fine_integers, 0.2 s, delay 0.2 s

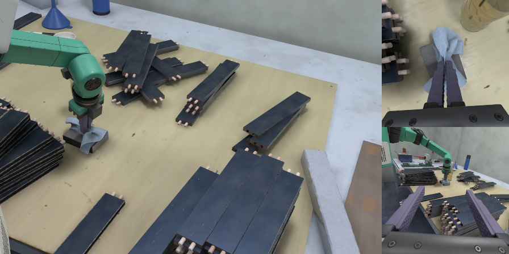R 411 -102 292, -16 98 -7, 99 17 4, 80. L 322 587 48, -2 35 -94, 89 44 14, 3. Camera 183 -310 755, 36 70 -61, 91 -40 8
41053,-10239,29207,-11097,-13677,-10891,8000,32187,58700,4772,-15059,-24887,-4326,338

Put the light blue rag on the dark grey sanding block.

41061,-10230,29211,-11087,-13681,-10902,8000,32195,58695,4768,-15063,-24891,-4320,4038
